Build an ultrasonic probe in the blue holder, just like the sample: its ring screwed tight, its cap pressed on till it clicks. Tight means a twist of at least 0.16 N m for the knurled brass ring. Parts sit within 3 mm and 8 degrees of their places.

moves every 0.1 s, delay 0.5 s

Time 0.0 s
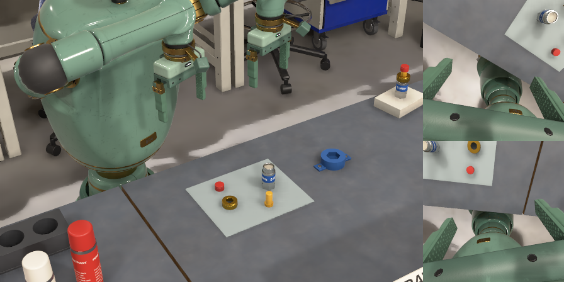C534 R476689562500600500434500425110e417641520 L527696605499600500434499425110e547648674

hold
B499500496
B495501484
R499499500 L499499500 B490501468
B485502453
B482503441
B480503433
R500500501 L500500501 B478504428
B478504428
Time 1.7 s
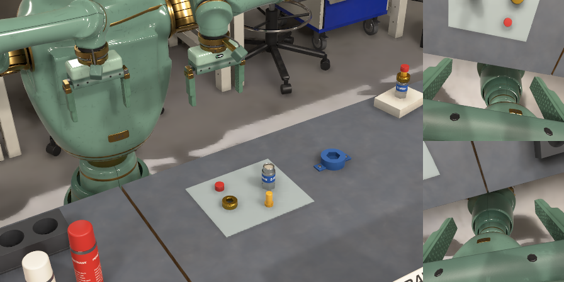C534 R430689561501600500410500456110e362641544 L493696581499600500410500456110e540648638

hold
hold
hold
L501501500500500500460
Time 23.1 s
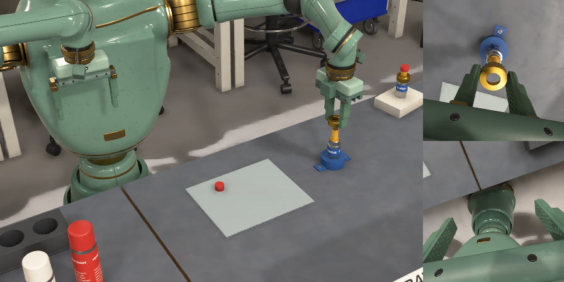C534 R424689562500600500408500461110e353641550 L567721590500600500558500418036e550667661

L500510500
L500510500
L499509501
L499507501
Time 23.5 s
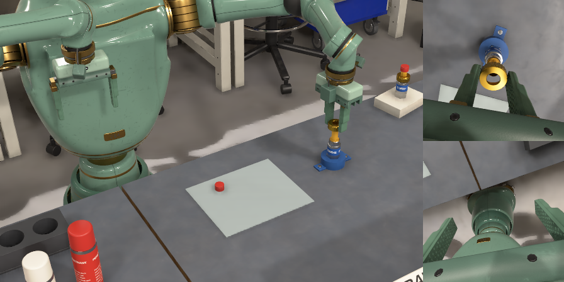C534 R424689562500600500408500461110e353641550 L567725590500600500558500418036e550669661

L500505500
L500504500
L500504500
L499502501
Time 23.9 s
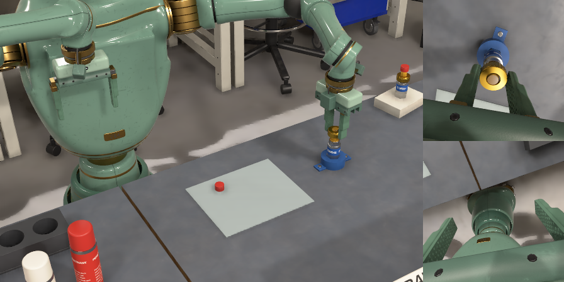C534 R424689562500600500408500461110e353641550 L567730590500600500558500418036e551670661

hold
hold
hold
L500502500
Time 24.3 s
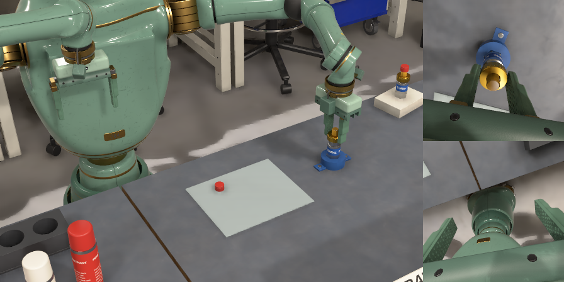C534 R424689562500600500408500461110e353641550 L567732590500600500558500418036e551671660

L500504500500501500500
L500503500500510500500
L500501500500523500500
L500501500500538500500e500500500
L500501500500550500500
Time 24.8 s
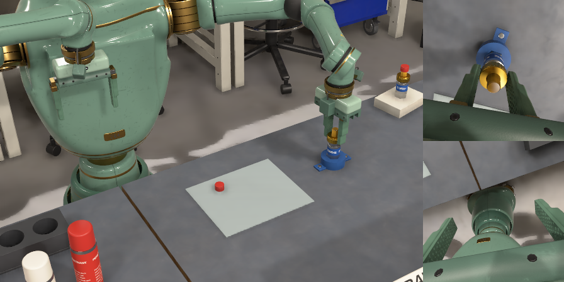C534 R424689562500600500408500461110e353641550 L567733590500600500558500418036e551671660

L499501500500557500500
L499501501500558500500
L499501501500558500500
L500501501500558500500
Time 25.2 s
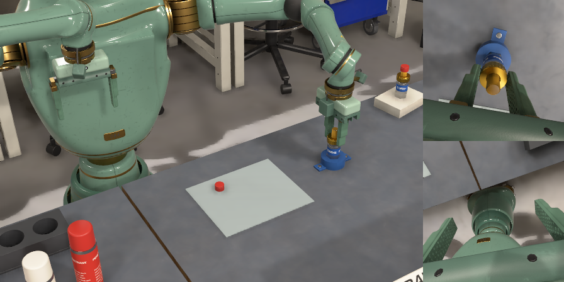C534 R424689562500600500408500461110e353641550 L567733590500600500538500408036e551672660

L500501500500558500500
L500501500500559500500
L499501500500558500500e500502500
L499501501500558500500
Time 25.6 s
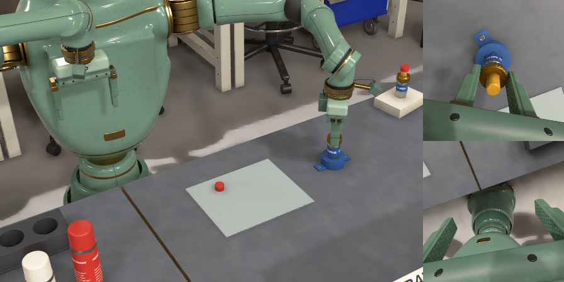C534 R424689562500600500408500461110e353641550 L567733590500600500460500408036e551674661

L500501501500558500500
L500501501500558500500
L500501501500558500500
L500501500500558499500
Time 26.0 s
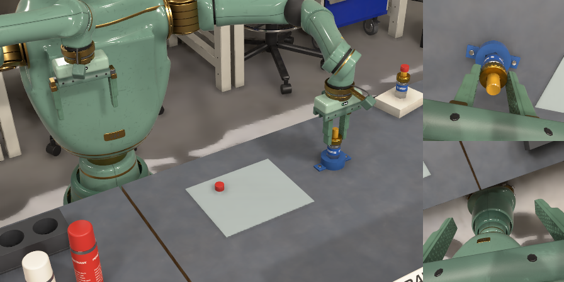C534 R424689562500600500408500461110e353641550 L567733590500600500409500459036e551676661

L500501500500558499500
L500501500500558500500e500502498
L500501500500558500500
L500501500500557499500
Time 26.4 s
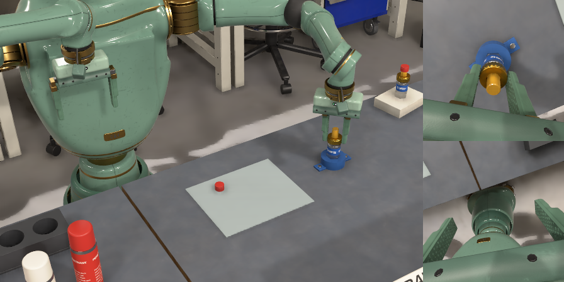C534 R424689562500600500408500461110e353641550 L567734590500600500413500549036e551678661

L500501500500557499500
L500501500500558500500
L500501500500558500500
L500501500500555500500
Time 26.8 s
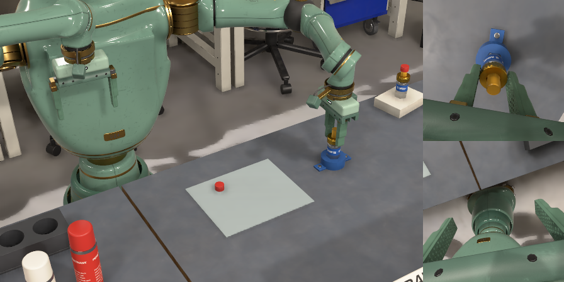C534 R424688562500600500408500461110e353641550 L567734590499600500478500598036e551679660

L500501500500545500500e500501500
L500501500500532500511
L500501500500518500500
hold
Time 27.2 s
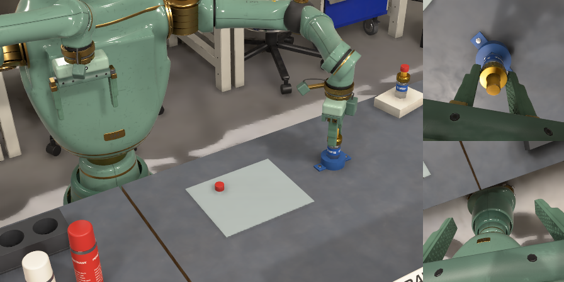C534 R424689562500600500408500461110e353641550 L567734590500600500557500582036e551681660

hold
L500499500500498500500
L500500500500489500500
L500500500500477500500
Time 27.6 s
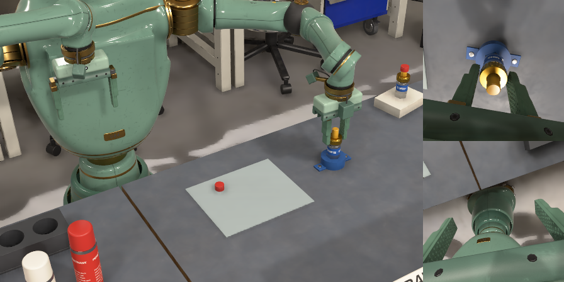C534 R424689562500600500408500461110e353641550 L567734590500600500592500540047e551682660

L500499501500462500500
L500499501499450500500
L499499500499444500500
L499499500500443500500
